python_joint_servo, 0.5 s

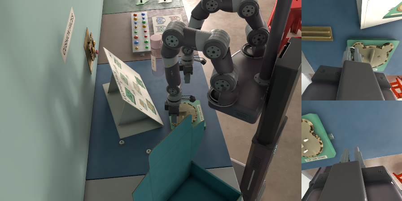R joints -27 26 43 96 0 15 -9, 357 -37 101, 0 0 -100, 58 -81 0, 20. L joints 15 18 53 115 5 -6 9, 272 247 84, 0 1 -100, 47 -88 -1, 12. Torso joints 873. Base. Camera -261 1121 1229, 44 -57 -70, -83 -56 -6
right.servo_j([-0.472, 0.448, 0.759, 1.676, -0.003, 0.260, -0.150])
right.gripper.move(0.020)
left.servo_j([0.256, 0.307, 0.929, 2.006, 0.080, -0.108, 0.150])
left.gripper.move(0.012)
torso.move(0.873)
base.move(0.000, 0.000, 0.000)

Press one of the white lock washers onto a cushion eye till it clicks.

right.servo_j([-0.473, 0.449, 0.759, 1.676, -0.001, 0.259, -0.152])
left.servo_j([-0.046, 0.290, 0.952, 2.061, -0.004, -0.166, 0.532])
left.gripper.move(0.000)
